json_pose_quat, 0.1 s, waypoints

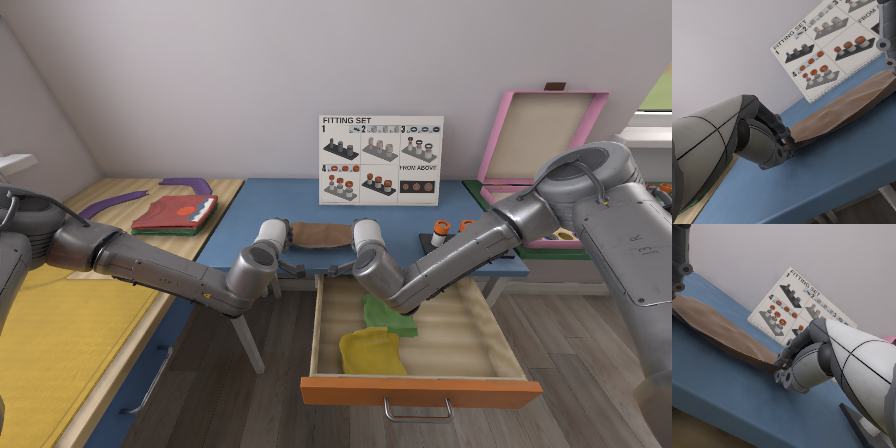R 656 -63 783, 55 -1 -84, 84 0 55, 0, tips 18 44 133, 26 59 135, 7 58 134, -11 45 64. L 657 141 783, 54 0 -84, -84 0 -54, 0, tips 18 -44 133, 26 -60 135, 7 -60 134, -11 -45 64. Base. Head 0 38. Camera 142 1 1256, 79 0 -62, 0 -100 0
{"right": {"position": [0.656, -0.063, 0.783], "rotation": [0.203, 0.680, 0.676, 0.200], "gripper": 0.000, "thumb": [0.018, 0.044, 0.133], "index": [0.026, 0.059, 0.135], "middle": [0.007, 0.058, 0.134], "ring": [-0.011, 0.045, 0.064]}, "left": {"position": [0.657, 0.141, 0.783], "rotation": [0.201, -0.677, 0.680, -0.199], "gripper": 0.000, "thumb": [0.018, -0.044, 0.133], "index": [0.026, -0.060, 0.135], "middle": [0.007, -0.060, 0.134], "ring": [-0.011, -0.045, 0.064]}, "base": [0.000, 0.000, 0.000], "head": [0.001, 0.663]}

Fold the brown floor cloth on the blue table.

{"right": {"position": [0.660, -0.063, 0.785], "rotation": [0.199, 0.681, 0.677, 0.197], "gripper": 0.007, "thumb": [0.016, 0.038, 0.134], "index": [0.025, 0.062, 0.135], "middle": [0.007, 0.062, 0.135], "ring": [-0.011, 0.043, 0.071]}, "left": {"position": [0.660, 0.141, 0.785], "rotation": [0.198, -0.678, 0.680, -0.197], "gripper": 0.008, "thumb": [0.017, -0.038, 0.134], "index": [0.026, -0.063, 0.135], "middle": [0.007, -0.063, 0.135], "ring": [-0.011, -0.044, 0.071]}, "head": [-0.009, 0.669]}
